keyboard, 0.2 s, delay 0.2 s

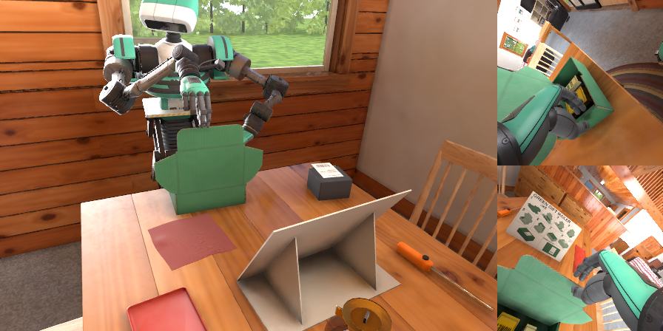R -120 308 910, 9 96 -26, 34 -27 -90, 15, tips 15 32 124, 23 63 125, 6 62 126, -10 41 66, -21 39 60. L -29 526 1061, 9 97 -23, 94 0 35, 19, tips 16 -30 125, 23 -64 125, 6 -65 125, -10 -40 66, -21 -39 60. Base. Camera 607, 2 44 90, 100 -4 0

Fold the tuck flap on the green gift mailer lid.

R> f1 x15 thumb 0 3 0 index 0 -4 0 middle 0 -4 0 L> f1 x14 thumb 0 -3 0 index 0 3 0 middle 0 3 1
